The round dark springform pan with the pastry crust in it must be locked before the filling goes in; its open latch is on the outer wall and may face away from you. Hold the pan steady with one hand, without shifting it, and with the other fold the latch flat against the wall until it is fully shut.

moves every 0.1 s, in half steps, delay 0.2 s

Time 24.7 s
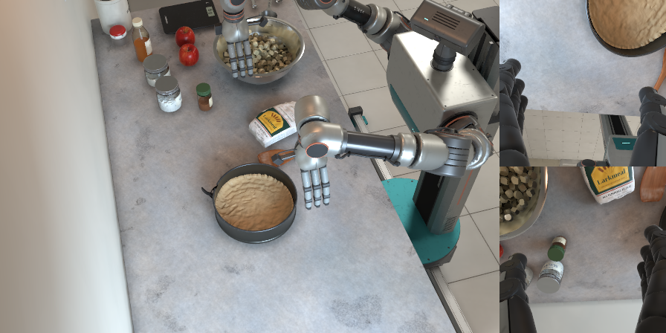C551 R478795591500600500526500403126t500425645i523574647m500574647r477574647e539772636 L524798477500600500474500597126t500576645i523426647m500426647r477426647e603767470

hold
B500502504
B500508516
B500517532
B501525546
B502531557
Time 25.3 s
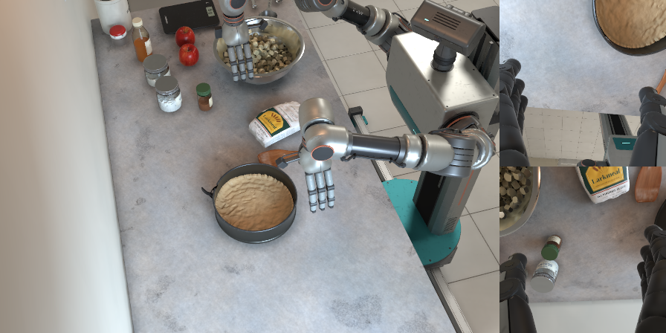C551 R478795585500600499529499404126t500425645i523574647m500574647r477574647e539772632 L528798473500600499471501596126t500576645i523426647m500426647r477426647e606767468

B503534564
B505536568
B507536568
B509533565
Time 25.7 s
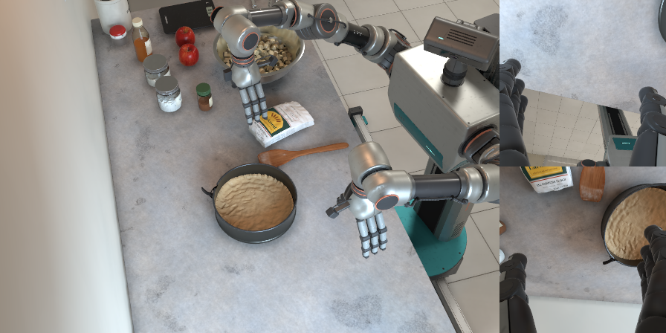C551 R486795540500600500546500411126t500425645i523574647m500574647r477574647e537772601 L556798438500600500454500589126t500576645i523426647m500426647r477426647e630767450

B509528557
B508522546
B507515532
B504508517
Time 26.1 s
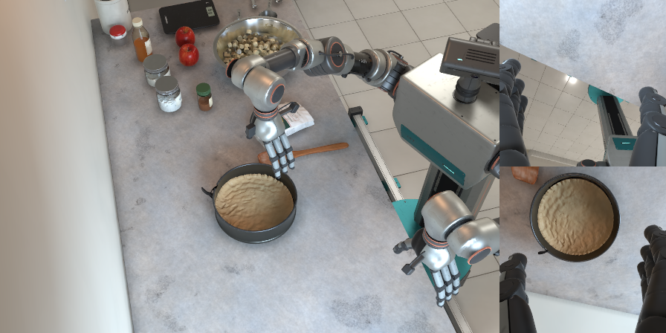C551 R500795494500600501562501421126t500425645i523574647m500574647r477574647e539772564 L588799408500600501438499579126t500576645i523426647m500426647r477426647e660767434

hold
hold
hold
hold
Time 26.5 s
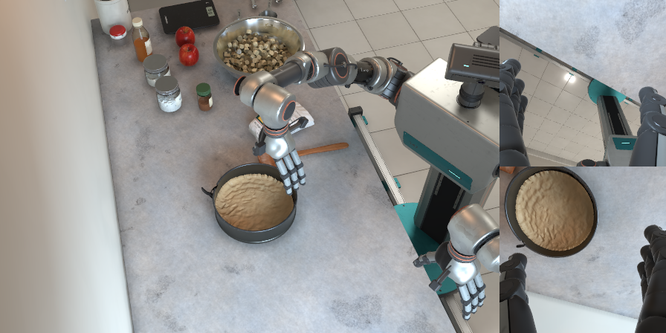C551 R504795485500600500565500424126t500425645i523574647m500574647r477574647e540772552 L595798403500600500435500576126t500576645i523426647m500426647r477426647e669767430

hold
R487504502496508498500 L482506513499502502500t500497500i500503500m500503500r500503500
R471510512491516495500e475512518 L459510530498504504500t500491500i500509500m500509500r500509500e480510496
R457516518487522491500e462520529 L437514546497506505500t500488500i500512500m500512500r500512500
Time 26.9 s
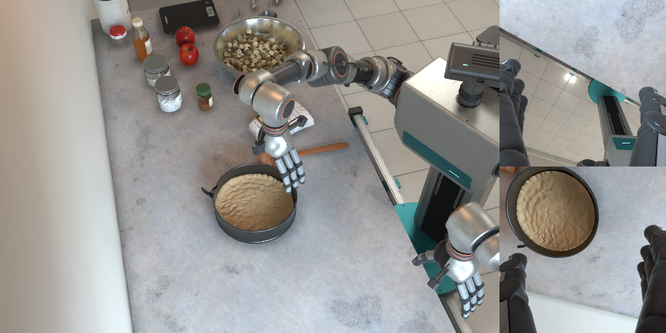C551 R504795485500600500565500424126t500425645i523574647m500574647r477574647e540772552 L595799403500600500435500576126t500576645i523426647m500426647r477426647e669767431

R447518519483526489500e455522537 L424520555496506507500t500489500i500511500m500511500r500511500
R444520520482528491500e455524542 L421524560494506506500t500492500i500511500m500511500r500511500
R446520521482530491500e460522545 L423524559495506509500t500493500i500511500m500511500r500511500
R449520520483530489500 L423522559495508509500t500494500i500511500m500511500r500511500
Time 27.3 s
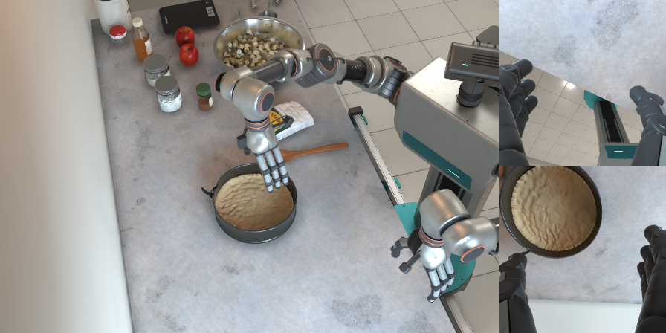C551 R494798489506599488549487414126t500425645i523574647m500574647r477574647e532776558 L580802414496600497438499579106t500563645i523439647m500439647r477439647e662768431

R449520518483530489500 L422524558495508509500t500494500i500511500m500511500r500511500
R447522519482530491500 L420526557495506509500t500493499i500511500m500511500r500511500
R447524519482530491500 L423526556495506509500t500492499i500511500m500511500r500511500
R449524520481530490500 L424526557495508509500t500491500i500511500m500511500r500511500
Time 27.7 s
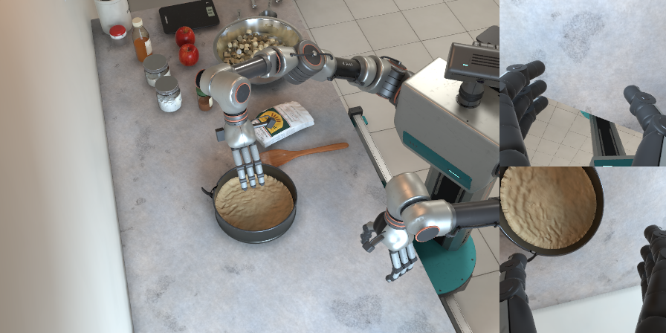C551 R482803493509596474526473408126t500425645i523574647m500574647r477574647e524781567 L563808427490599494443499582086t500557646i523453647m500453647r477453647e651768436

R449524518481528490500 L424528557498508508500t500490500i500512500m500512500r500512500
R449524520482528491500 L422530558498508508500t500490500i500512500m500512500r500512500e442510533
R449526520482530491500 L421530555495508509500t500490500i500512500m500512500r500512500
R451528519482530491500 L424530557495506509500t500490500i500506500m500506500r500506500
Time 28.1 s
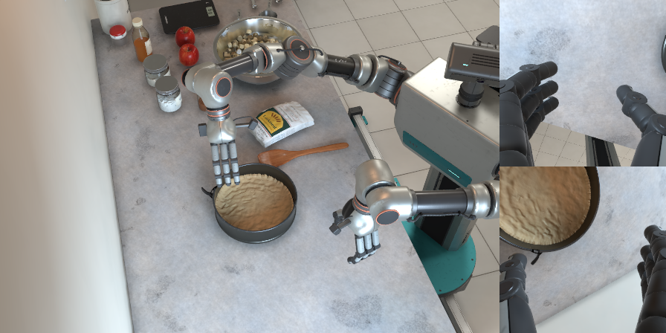C551 R471808497509591459503459409126t500425645i523574647m500574647r477574647e518786577 L546814440484598492448498585063t500547645i523466647m500466647r477466647e639771441

R451528519482530491500 L424532557495506509500t500488500i500505500m500505500r500505500
R452528518482530491500 L425536555495508509500t500488500
R453532516481530490500 L426538554495508509500t500488500
R455534517482530488500 L426538554495506509500t500494499i500504499m500504499r500504499
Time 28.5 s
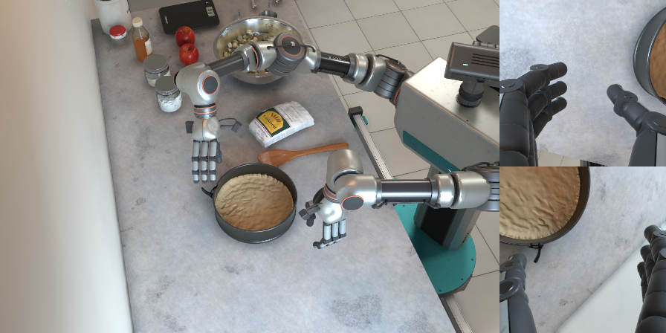C551 R460814501505584446479448417126t500425645i523574647m500574647r477574647e513791588 L528821453478597489452499588043t500536645i523475647m500475647r477475647e625775450

R454532519482530491500 L426540554495506509500i500501500m500501500r500501500
R458532516484528492500 L430540551495506509500t500497500
R463530514484524492500 L440538545495506509500i500499500m500499500r500499500
R474526511488520493500 L454530532496506507500t500498500
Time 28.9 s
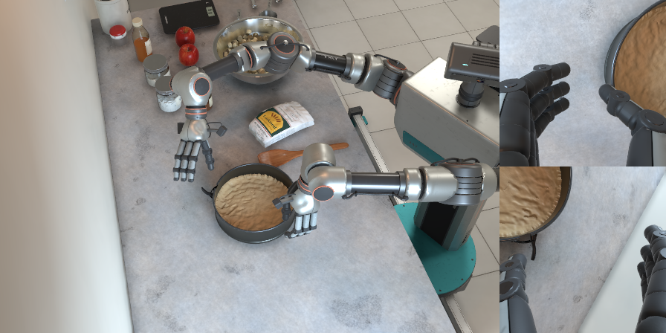C551 R449821504497576435457440433126t500425645i523574647m500574647r477574647e510798597 L512830465472595488457499590033t500528645i523477647m500477647r477477647e612783460

R483518507491514495500 L468520522497504505500
R492508502 L484510512
L496502503
hold
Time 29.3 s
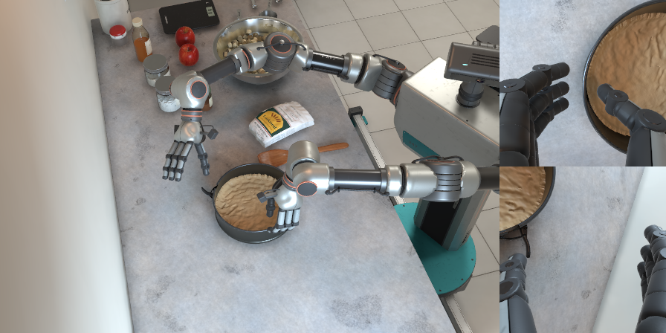C551 R444826506492571430445438444126t500425645i523574647m500574647r477574647e508802603 L502836472468594487460500592031t500526645i523477647m500477647r477477647e604791468

hold
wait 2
R499500502 L500500500
L499500502
R499500502
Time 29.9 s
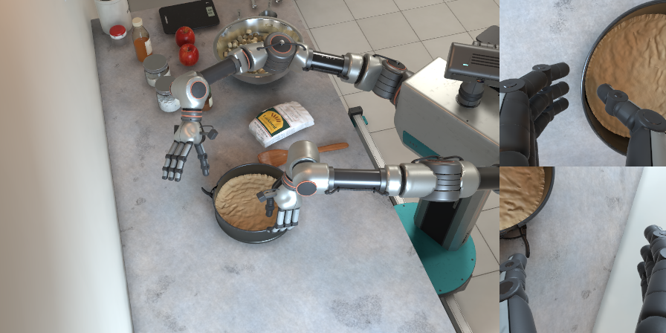C551 R444826506492570429446438444126t500425645i523574647m500574647r477574647e508803603 L502836472468594486460499592031t500526645i523477647m500477647r477477647e603791469

hold
hold
hold
R501508498 L500510500t500495500i500505500m500505500r500505500
R503518499 L499520502
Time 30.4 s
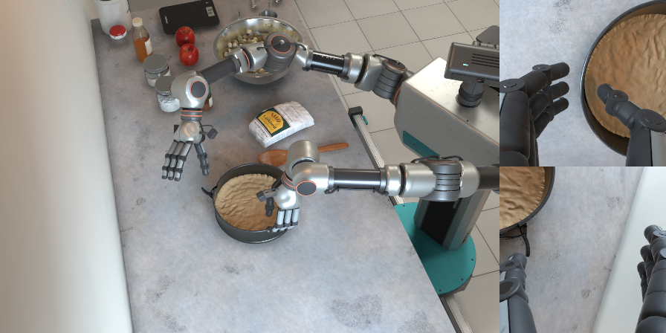C551 R443826507492570429446438444126t500425645i523574647m500574647r477574647e508803603 L502836472468594486460499592031t500526645i523477647m500477647r477477647e603791469

R504528497 L499532502t500495500i500505500m500505500r500505500
R503532495 L498538499t500495500i500505500m500505500r500505500
R504534493 L498538499t500495500i500505500m500505500r500505500
R504534493 L498534499t500495500i500505500m500505500r500505500
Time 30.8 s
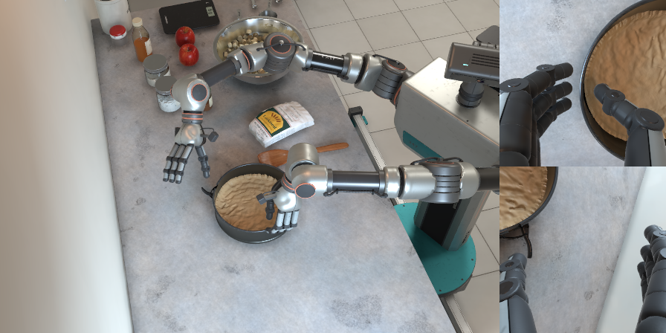C551 R444830506492570430445438444126t500425645i523574647m500574647r477574647e508804604 L502840472468594486460499592023t500521645i523481647m500481647r477481647e603792468

R503532495 L498526499t500495500i500505500m500505500r500505500
R502528496 L498518499t500495500i500505500m500505500r500505500
R502524496 L499510502t500495500i500505500m500505500r500505500
R502516496 Lt500495500i500505500m500505500r500505500
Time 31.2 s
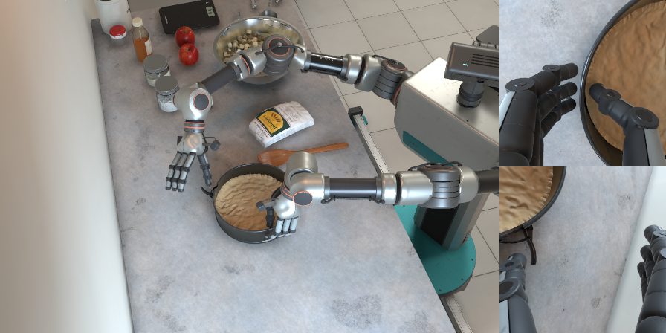C551 R445837505492570429446438444126t500425645i523574647m500574647r477574647e507807605 L502847472468594487460499592012t500516645i523486647m500486647r477486647e603794466

R501508498 Lt500495500i500505500m500505500r500505500
R500502500 Lt500495500i500505500m500500499r500505500
L500500500t500495500
Lt500496498i500502499m500504499r500503499
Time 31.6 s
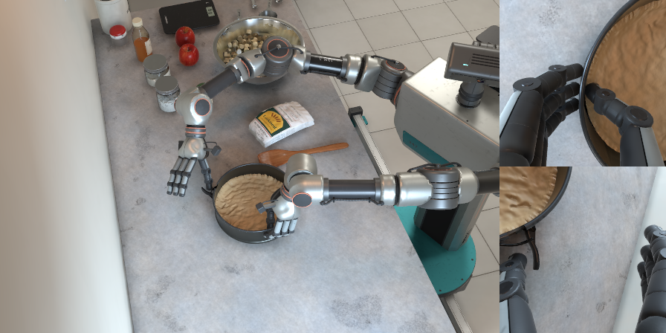C551 R445841504492570430446438444126t500425645i523574647m500574647r477574647e507809606 L502848472468594486460499592002t500511645i523492647m500491647r477492647e603795466

R498500499 Lt500488493i500506496m500509497r500507496
R489500494 Lt500481488i500511494m500513495r500512494
R479500489 Lt500479488i500512495m500513495r500512494
R475500482 Li500511495r500512494
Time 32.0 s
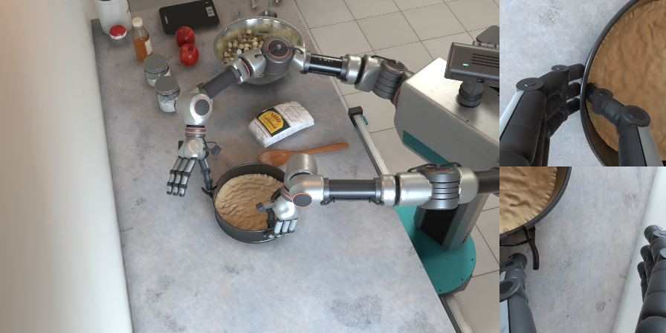C551 R444841504492570429446438444126t500425645i523574647m500574647r477574647e507809605 L502849472468594486460499592000t500509645i523494646m500492646r477494647e603795466

R479500475
R483500468
R489500465
R496500464
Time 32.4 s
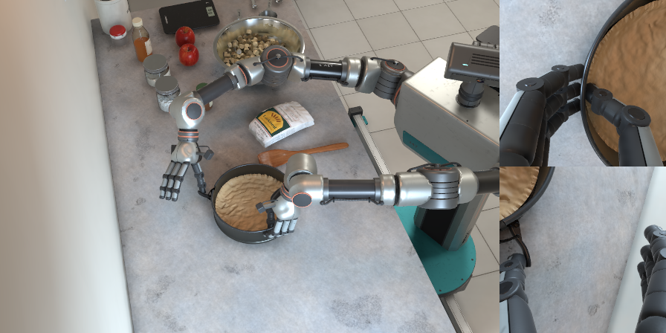C551 R440841500492571430445438444126t500424645i523574647m500574647r477574647e506810597 L502849472468594486460500592000t500508644i523494646m500493646r477495646e603795466

R504500463
R512500465t500502501
R518500466
R523500474
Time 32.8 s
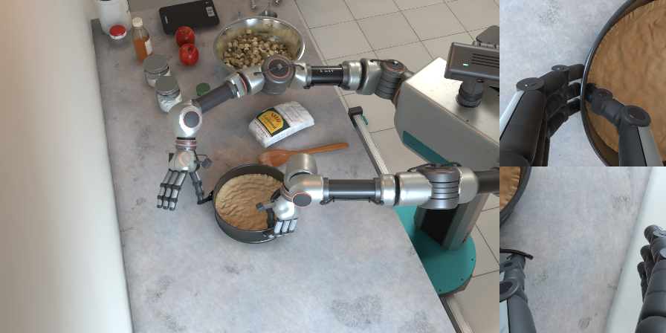C551 R439841492492571430445438444126t500423644i523574647m500574647r477574647e507812587 L502849472468594486460500592000t500508644i523494646m500493646r477495646e603795466

R524500481e503484511
R522500489
R519500494
R510500498
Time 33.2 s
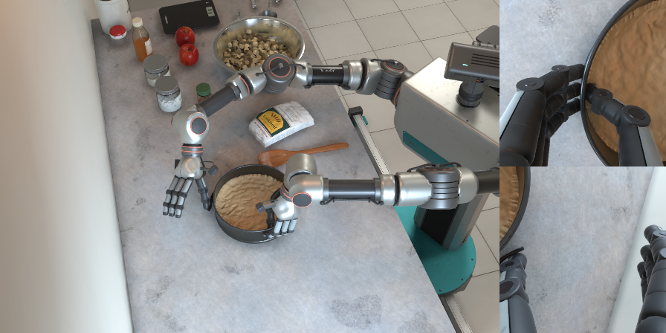C551 R444841487492571430446438444126t500425645i523574647m500574647r477574647e507810587 L501849472468594486460500592000t500508644i523494646m500493646r477495646e603795466

R504500500t500499500 Lm500513494r500510495
hold
hold
hold
R494486503 Lt500484492i500508496m500510496r500508497
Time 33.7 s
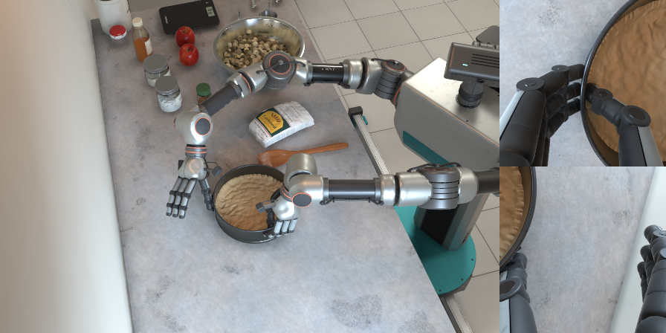C551 R446841486492570429446438444126t500425646i523574647m500574647r477574647e507808589 L501849472468594486460500592000t500508644i523494646m500493646r477495646e603795466

R487470507t500499499 Lt500495498i500503499m500503499r500503499
R488454510t500500499 Lt500501500i500499500m500499500r500499500
R492442511 L502496501t500501500i500499500m500499500r500499500
R498434512 L502478501t500501500i500498500m500498500r500498500
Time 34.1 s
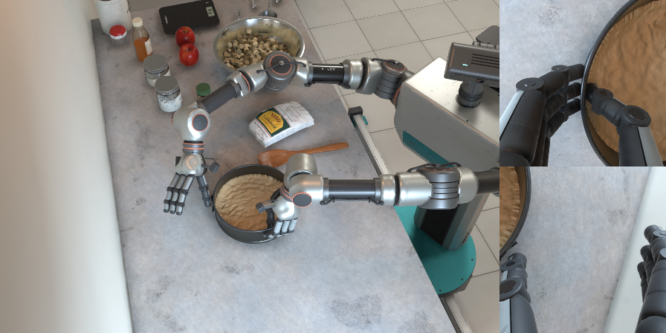C551 R444837487492570429446438444126t500424645i523574647m500574647r477574647e508808587 L501849472468594486460500592000t500509645i523494646m500493647r477494646e603795466

R505434512 L504454500t500502500i500498500m500498500r500497500
R510436515 L513430500t500505499i500493500m500494500r500493500
R517440516 L523414503t500512499i500488500m500489500r500488500
R521444516 L531418505t500516500i500485500m500485500r500485500
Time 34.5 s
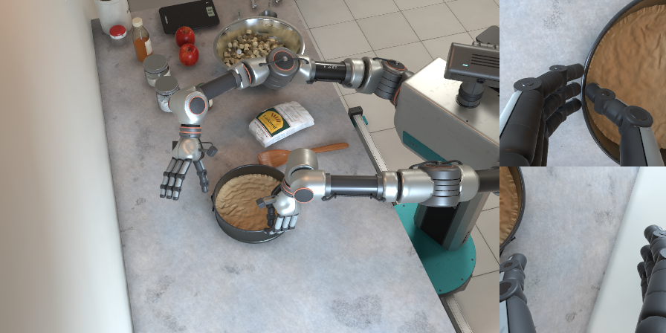C551 R444823490492570429446438444126t500424645i523574647m500574647r477574647e509802585 L502842472468594486460500592004t500512645i523492646m500490647r477492646e603793467

R521450516 L536428505t500519500i500481500m500484500r500484500
R518464512 L530446503t500518500i500482500m500482500r500482500
R516478508 L523466503i500487500r500486500
R507490504 L511484501t500507500
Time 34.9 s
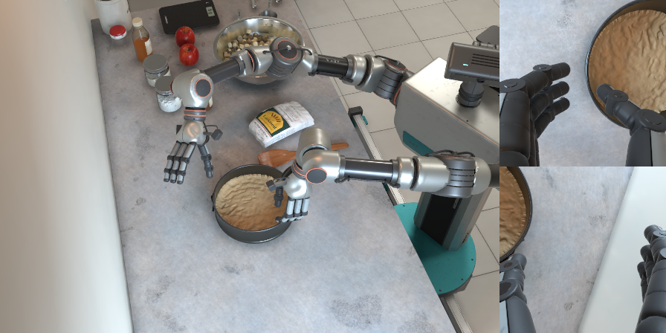C551 R449811493492570429446437444126t500424645i523574647m500574647r477574647e511796589 L509824473467593486460499592036t500528645i523474647m500474647r477476647e609783466

R502498501 L503496499
Lm500499500
L500500500i500499500
hold
